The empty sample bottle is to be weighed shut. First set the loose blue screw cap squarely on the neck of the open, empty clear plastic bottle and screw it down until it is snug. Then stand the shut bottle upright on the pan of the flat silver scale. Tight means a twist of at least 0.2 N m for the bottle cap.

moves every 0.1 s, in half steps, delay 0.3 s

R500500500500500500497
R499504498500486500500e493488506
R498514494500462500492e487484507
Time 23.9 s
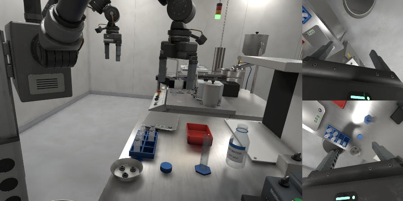C517 R524530396500600500562500421110e478451354 L454523502500600500438500579110e393429525

R497522490500434500500
R496530486500412500494
R495534483500400500500
R497538480500396500495
R497536482500396500500
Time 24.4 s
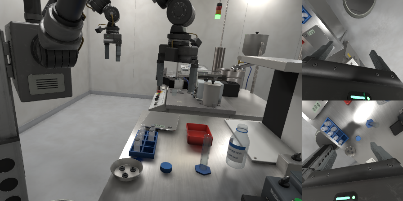C517 R523534395500600500584500445096e477449355 L454523502500600500438500579110e393429525

R498536484500396500495
R496536485500396500500
R495536483500396500495
R497538482499396498500
R497540482499394498495e504510493
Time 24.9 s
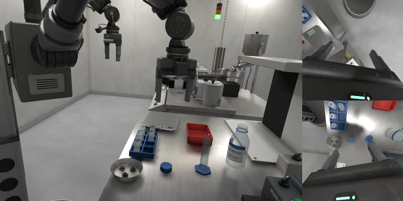C517 R523543390499600500594500533086e478452352 L454523502500600500438500579110e393429525

R496542485500396500500
R496544485500396500495
R496550485500396500500
R497552482500396500496
R497560482500396500500
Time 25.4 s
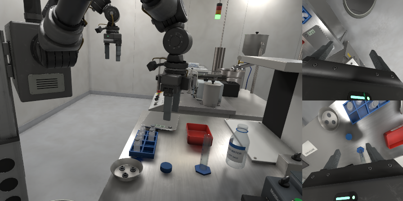C517 R522554386500600500530500595071e479456349 L454523502500600500438500579110e393429525

R497568482500396500500
R496578485500404500500
R497582488500418500500
R497574490500440500500
R498558494500460500500
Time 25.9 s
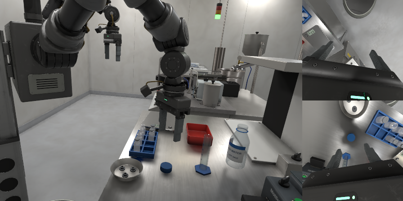C517 R521569381500600500442500582067e483463347 L454523502500600500438500579110e393429525

R499534496499478498500
R498514499
hold
hold
hold
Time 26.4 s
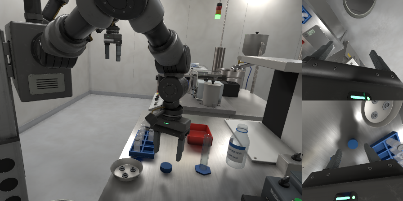C517 R521584379500600500415500552067e489474345 L454523502500600500438500579110e393429525

R502516501500500500495e507506502
R502534501500500500490
R500546500
R500548500500500500497
R500542500
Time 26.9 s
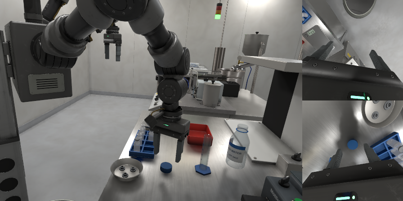C517 R521586379500600500415500552058e490475345 L454523502500600500438500579110e393429525

R498530501
R500514500
hold
R501500502
R498500501500500500460
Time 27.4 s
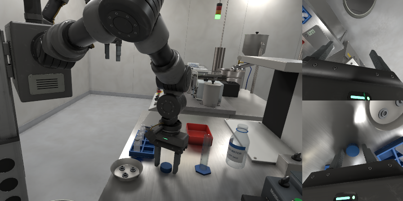C517 R521597379500600500415500552054e493484344 L454523502500600500438500579110e393429525

R500500500500500500460
R500498500500500500460
R500498500500500500460
R498498501500500500463
hold
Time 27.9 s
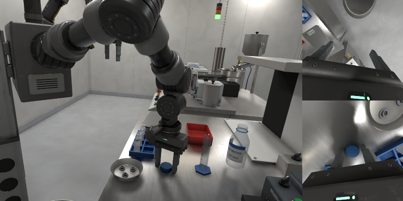C517 R521597380500600500415500552042e494485344 L454523502500600500438500579110e393429525

R500500500
hold
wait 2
R501470502500496500500
R501438502500492500500
R499402502500490500500
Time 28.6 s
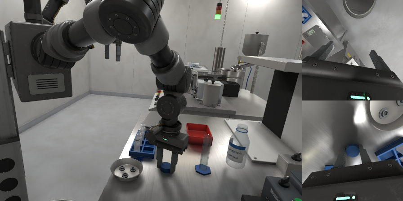C517 R521597379500600500415500552036e494485344 L454523502500600500438500579110e393429525

R496384501500488500500
R500372500500486500500
R511374501501482502500
R539390506501476502500
R569410511501468502500
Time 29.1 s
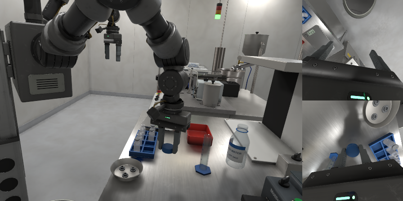C517 R521576380501600500411501545036e487470346 L454523502500600500438500579110e393429525

R600446517500462500500e539470570
R619478520500460500500e563492583
R630498521500458500500
R630506521499460498500
R629508519499460498500
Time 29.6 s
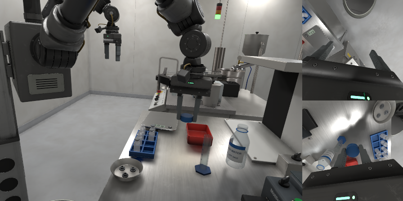C517 R536553382500600500402500520036e484453356 L454523502500600500438500579110e393429525

R625508519499460498500
R614506517501462498500
R599506515501468498500
R577506511499476498500
R553504506499484498500
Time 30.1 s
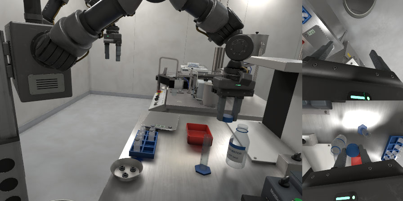C517 R569554387499600500401499485036e504460381 L454523502500600500438500579110e393429525

R527500501499492498500
hold
hold
hold
hold
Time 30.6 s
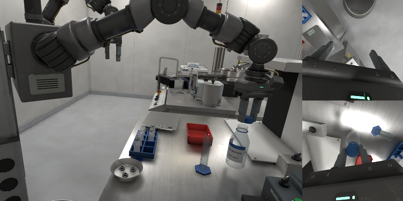C517 R584555389499600500405499469036e514472394 L454523502500600500438500579110e393429525

R501504502
R499506504
R497508505
R498508507
R498510507
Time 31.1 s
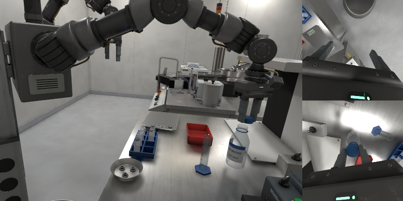C517 R584556390500600500405500469036e514472394 L454523502500600500438500579110e393429525

R498510507
R498510507
R497508505
R499508502
R500508500
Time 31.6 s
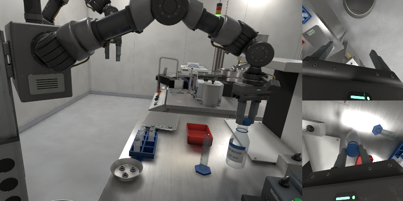C517 R583558391500600500405500469036e514473395 L454523502500600500438500579110e393429525

R500510500
R500510500
R500510500
R500508500
R498508501
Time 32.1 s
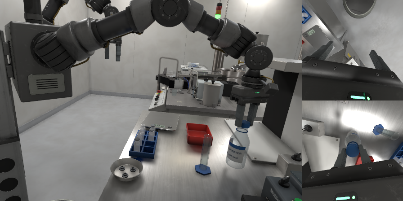C517 R583561392500600500405500469036e514474394 L454523502500600500438500579110e393429525

R498508501
R500500500
hold
hold
hold
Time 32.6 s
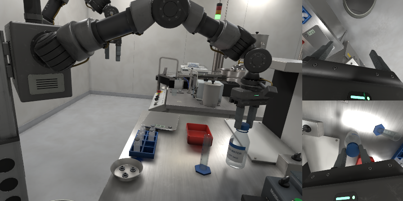C517 R583562392500600500405500469036e515474394 L454523502500600500438500579110e393429525

hold
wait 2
R500504500500508500500
R498510501500522500500
R500512500500552500500
R499512498500584500500
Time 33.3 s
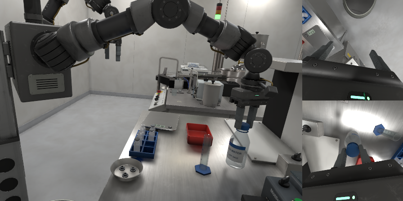C517 R583562392500600500405500469036e515475394 L454523502500600500438500579110e393429525

R501510498500602500500
R501512498500608500500
R501512498500610500500
R499512498500610500500
R502510499500608500500
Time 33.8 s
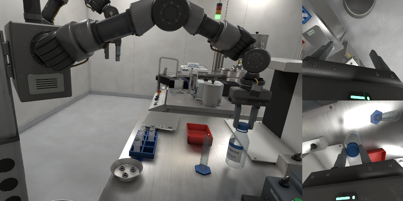C517 R583562392500600500402500520036e515476393 L454523502500600500438500579110e393429525

R502510499500608500500
R502512499500610500500
R501512498500610500500
R501510498500608500500
R501510498500610500500
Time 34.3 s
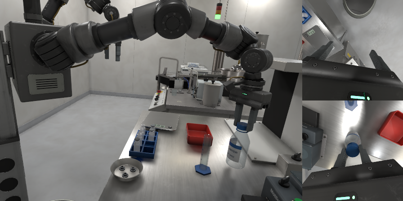C517 R583562392500600500460500591036e517481392 L454523502500600500438500579110e393429525

R501512498500608500500
R499512498500610500500
R500512500500608500500
R502510499501610502500
R502510499501610502500
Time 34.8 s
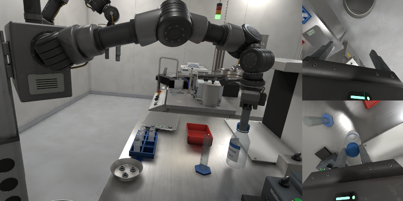C517 R583563392500600500552500585036e519486393 L454523502500600500438500579110e393429525

R502510499500608500500
R500510500500608500500
R499510498500610500500
R502510499500610500500
R502510499500608500500
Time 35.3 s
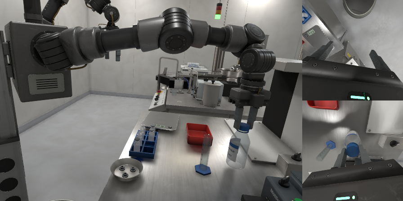C517 R583563392500600500600500508036e520491396 L454523503500600500438500579110e393429525

R502510499500608500500
R502510499502580499500
R502510499502538499500
hold
hold
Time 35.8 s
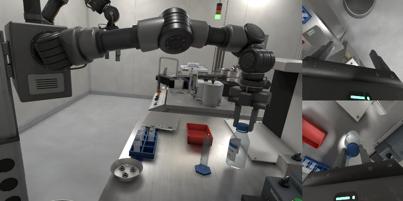C517 R583563392500600499564499423036e520491396 L454523502500600500438500579110e393429525

hold
R499490504501496502500e494478493 L522510490495484491500
R495466512501490502500e488456493 L542518479491468482500
R487440522500484500500e481436493 L556526469485454473500
R480426532500476500500e474426496 L563528465480446470500
